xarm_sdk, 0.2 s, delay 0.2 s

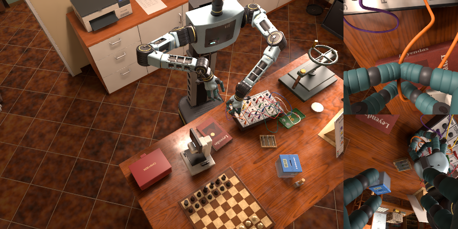R 451 -173 1135, 33 34 -88, -72 69 0, 48, tips 19 -32 131, 19 32 131, -19 32 131, -19 -32 131. L 460 -66 912, -2 -22 -97, 100 -8 0, 0, tips 19 5 109, 19 -6 108, -19 -7 129, -19 6 129. Base. Camera 1139 -650 2265, -51 14 -85, 37 93 -6
right.set_servo_cartesian([450.6, -173.4, 1134.6, 179.7, 28.3, -133.9])
right.set_gripper_position(368)
right.move_thumb(18.7, -32.0, 130.9)
right.move_index(18.6, 32.5, 130.9)
right.move_middle(-18.6, 32.4, 131.0)
right.move_ring(-18.6, -32.1, 130.9)
left.set_servo_cartesian([460.3, -65.7, 911.8, -179.8, 13.0, 85.4])
left.set_gripper_position(0)
left.move_thumb(18.6, 4.8, 108.5)
left.move_index(18.6, -5.9, 108.0)
left.move_middle(-18.6, -6.8, 129.2)
left.move_ring(-18.6, 6.3, 129.4)
base.move(0.0, 0.0, 0.0)

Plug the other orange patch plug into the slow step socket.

right.set_servo_cartesian([438.1, -182.4, 1146.3, 180.1, 25.9, -136.5])
right.set_gripper_position(366)
right.move_thumb(18.6, -32.7, 131.1)
right.move_index(18.6, 32.3, 130.9)
right.move_ring(-18.6, -32.2, 130.8)
left.set_servo_cartesian([453.8, -77.4, 899.8, -180.1, 8.5, 85.3])
left.move_thumb(18.6, -7.8, 97.5)
left.move_index(18.6, 12.5, 88.8)
left.move_middle(-18.6, -3.2, 127.7)
left.move_ring(-18.6, 2.9, 128.0)
base.move(0.0, 0.1, 0.0)
